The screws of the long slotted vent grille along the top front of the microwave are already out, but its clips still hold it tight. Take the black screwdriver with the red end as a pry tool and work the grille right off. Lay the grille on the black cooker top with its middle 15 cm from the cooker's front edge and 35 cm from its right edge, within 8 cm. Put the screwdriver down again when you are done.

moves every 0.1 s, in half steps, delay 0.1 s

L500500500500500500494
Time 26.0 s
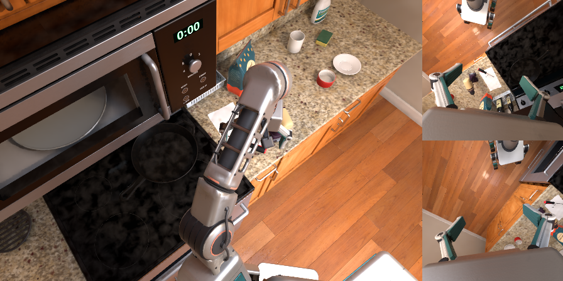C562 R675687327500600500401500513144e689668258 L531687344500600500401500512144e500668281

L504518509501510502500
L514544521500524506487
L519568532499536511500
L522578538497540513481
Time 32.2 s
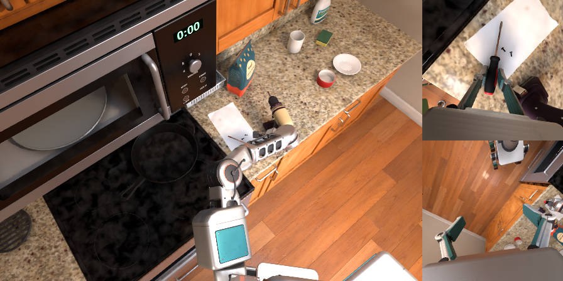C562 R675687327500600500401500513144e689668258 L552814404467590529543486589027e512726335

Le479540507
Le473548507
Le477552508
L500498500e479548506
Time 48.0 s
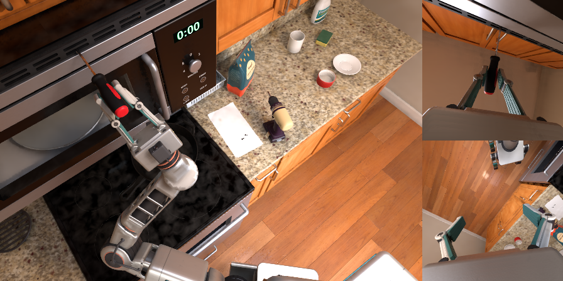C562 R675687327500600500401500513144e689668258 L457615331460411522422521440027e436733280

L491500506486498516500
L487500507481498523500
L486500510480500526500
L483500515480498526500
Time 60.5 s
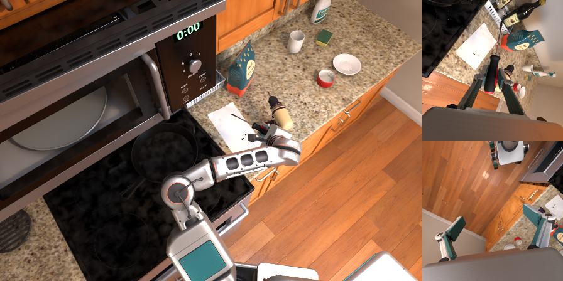C562 R675687327500600500401500513144e689668258 L551755390486575564546447572027e483709320

L509628527462492520500
L509630529464492520500
L509630529467490517500e582550545
L510628530468488512500
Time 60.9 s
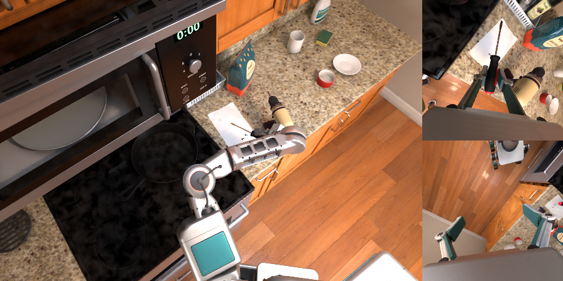C562 R675687327500600500401500513144e689668258 L553778395474586544547472584027e497716329

L507618527477488508500
L501600520486492504500
L495584514
L490574511
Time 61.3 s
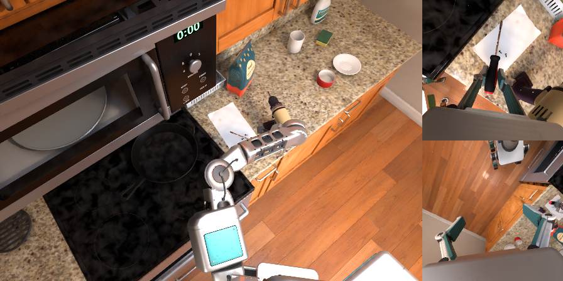C562 R675687327500600500401500513144e689668258 L554797399467590529543486589027e506725334

L489568507
L491556506
L495544505
L497534503
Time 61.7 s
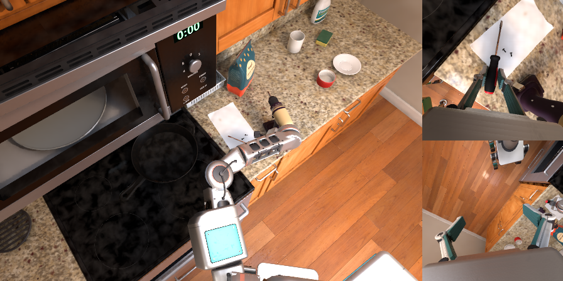C562 R675687327500600500401500513144e689668258 L552810401467590529543486589027e505733336

L499524502500500500516
hold
hold
hold
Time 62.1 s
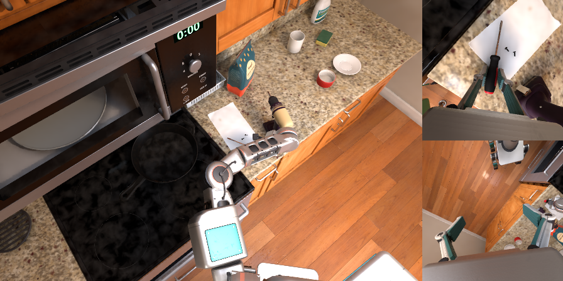C562 R675687327500600500401500513144e689668258 L552814401467590529543486589033e506735336

hold
hold
hold
hold
L506466492
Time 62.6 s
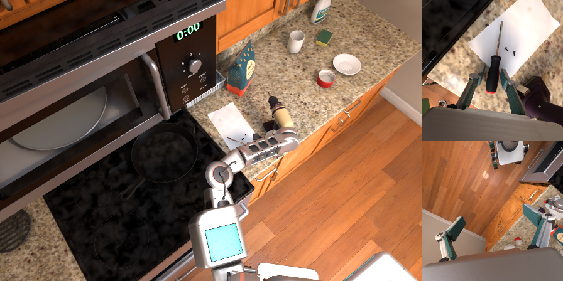C562 R675687327500600500401500513144e689668258 L552813401467590529543486589043e506735336

L511428487
L511394479504500499500
L501390471506498500503
L486392462510496499500e470420471
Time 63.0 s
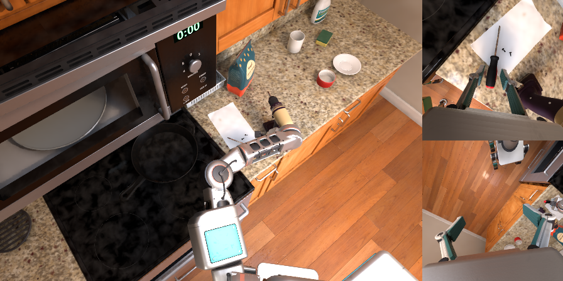C562 R675687327500600500401500513144e689668258 L554804399468590530543486589044e505729335

L470394458514492498506
L458394449520492497500
L448394441522490496503
L445394438524490498500
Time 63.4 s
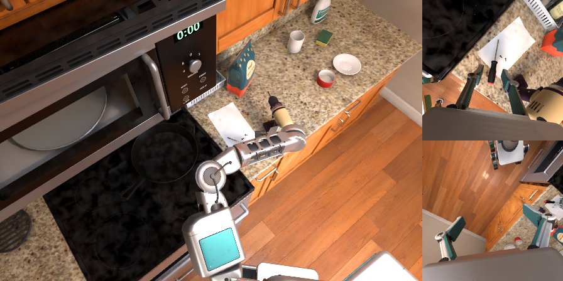C562 R675687327500600500401500513144e689668258 L549782391468586539539475588052e494712326

L441394439524488498503
L443394438524488498500
L441394439522488498503
L441392439522488498500
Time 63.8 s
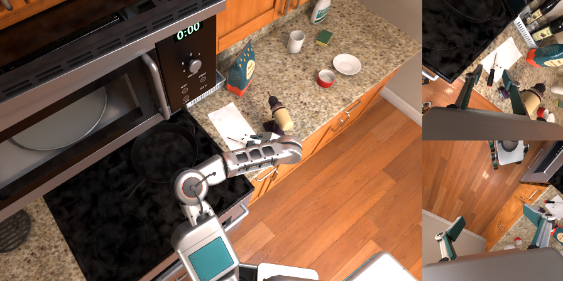C562 R675687327500600500401500513144e689668258 L540766381467581549534462586056e485703317

L441394439524488498504
L441394441524488498500
L441394441524488498500
L440392443524488498503
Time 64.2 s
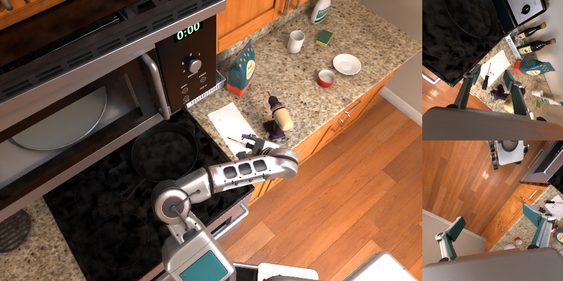C562 R675687327500600500401500513144e689668258 L529745369465572559528447580063e472692299

L438392446524490498506e449482422
L437390448524490498500e447502439
L437390450524488498503e450506443
L436390455526488497500e455506446
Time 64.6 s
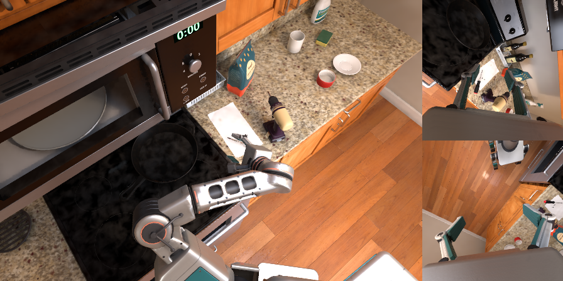C562 R675687327500600500401500513144e689668258 L518726359462563568522435573071e462691286

L436390455526488497500e461506446
L435388457526488497500e463506446
L434388459524488498505
L432388462524488498500
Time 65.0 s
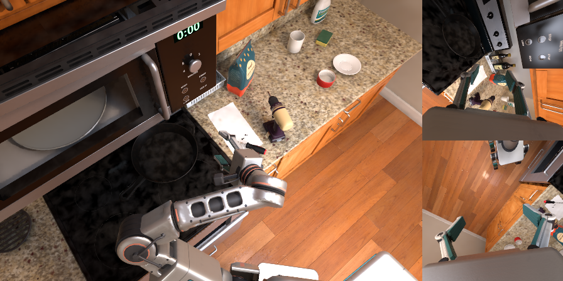C562 R675687327500600500401500513144e689668258 L509709352459554574517425564072e457692279

L432388462526488497503e474508457
L433388464526488497500e476514473
L431388466526488497500e480518487
L430388471526488497500e483516492
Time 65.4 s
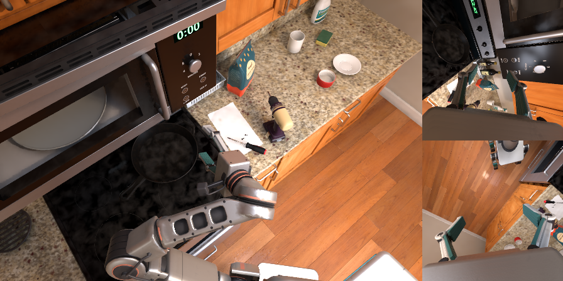C562 R675687327500600500401500513144e689668258 L496687344455542579511415551080e451694270

L431388473526488497505e486514493
L431386473528488497500
L429386473529488499500
L427386475529488499500
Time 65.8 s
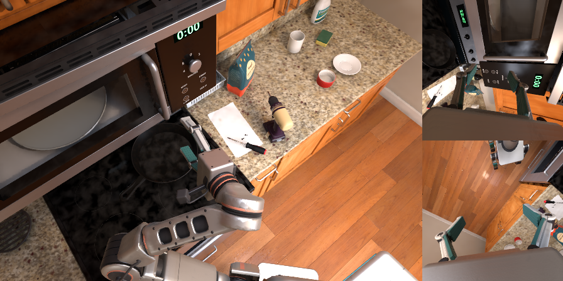C562 R675687327500600500401500513144e689668258 L484667339451530582506408538085e449696269

L426386478527490499505
L428386477526490497500
L428386477528488497503e510502530
L430386477529488499500
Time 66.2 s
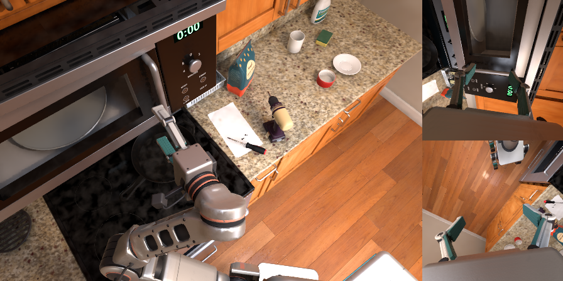C562 R675687327500600500401500513144e689668258 L471646334446518582503403523092e450696271

L430386477529488499500
L428388479527490499500
L429392483527490499500
L433406497520492499500
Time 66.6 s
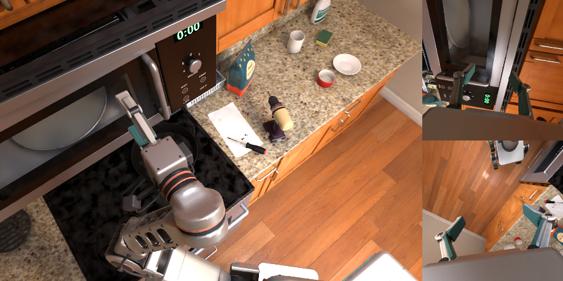C562 R675687327500600500401500513144e689668258 L458627330441507581500400508093e454694278

L443424511515494500503
L462452514
hold
hold
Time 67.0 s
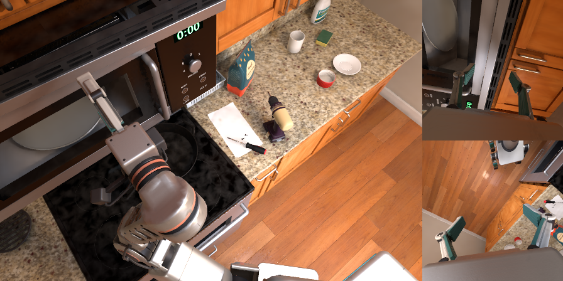C562 R675687327500600500401500513144e689668258 L449615331439502579499400501096e458692281

hold
hold
hold
hold
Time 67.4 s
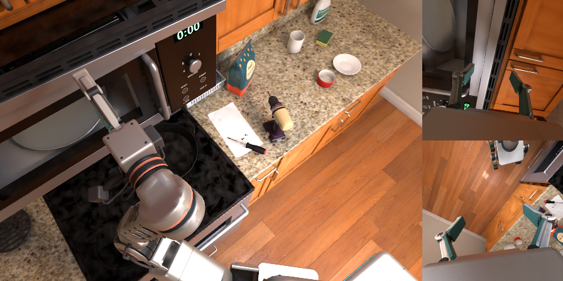C562 R675687327500600500401500513144e689668258 L449614331439500579500400500096e458692281

hold
hold
L501500502
L499502504
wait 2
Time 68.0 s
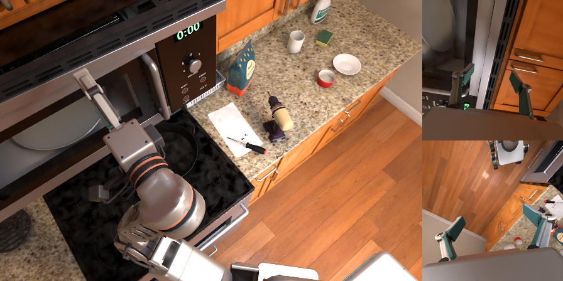C562 R675687327500600500401500513144e689668258 L449614331439500579500400500096e458693282

hold
hold
L482502519505502505500
L464504538508506508500
L450506552511508510500
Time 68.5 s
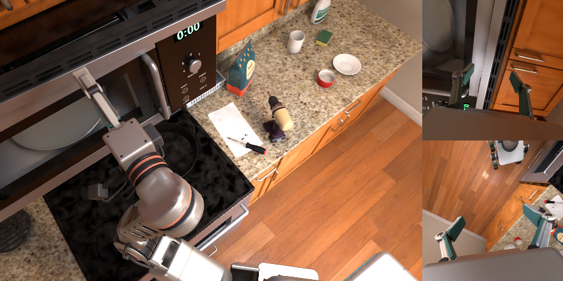C562 R675687327500600500401500513144e689668258 L446615334440497580502400498096e456695282

L449504550510508508500
L460500544508506506500
L470498537505504505500
L476498535
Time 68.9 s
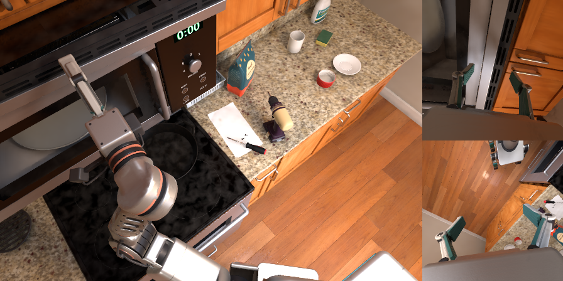C562 R675687327500600500401500513144e689668258 L438615342443491582506400493096e452701283

L478498533
L483498523
hold
hold
